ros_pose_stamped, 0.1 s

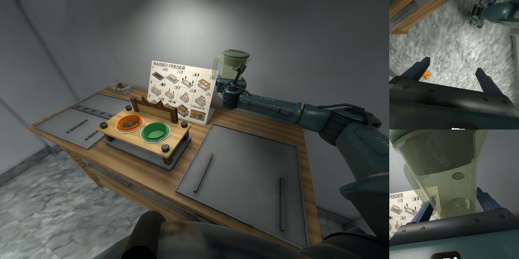R 688 -350 267, 90 -43 -8, -43 -90 -4, 94. L 243 414 273, 1 0 -100, -98 -18 -1, 110. Base. Head -15 42. Camera 110 -22 531, 72 -19 -67, -26 -96 0
right_pose: {position: {x: 0.6878, y: -0.3499, z: 0.2672}, orientation: {x: 0.713, y: -0.177, z: 0.665, w: 0.135}}
right_gripper: {position: 0.0936}
left_pose: {position: {x: 0.2432, y: 0.4135, z: 0.2735}, orientation: {x: -0.767, y: 0.642, z: -0.002, w: 0.003}}
left_gripper: {position: 0.1100}
base: {forward: 0.0000, left: 0.0000, turn_left: 0.000}
head: {pan: -0.265, tilt: 0.732}

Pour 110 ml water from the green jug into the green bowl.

right_pose: {position: {x: 0.6736, y: -0.2948, z: 0.2762}, orientation: {x: 0.718, y: -0.154, z: 0.676, w: 0.071}}
right_gripper: {position: 0.0837}
left_pose: {position: {x: 0.2428, y: 0.4137, z: 0.2735}, orientation: {x: -0.767, y: 0.642, z: -0.003, w: 0.003}}
base: {forward: -0.0001, left: 0.0000, turn_left: 0.000}
head: {pan: -0.268, tilt: 0.732}
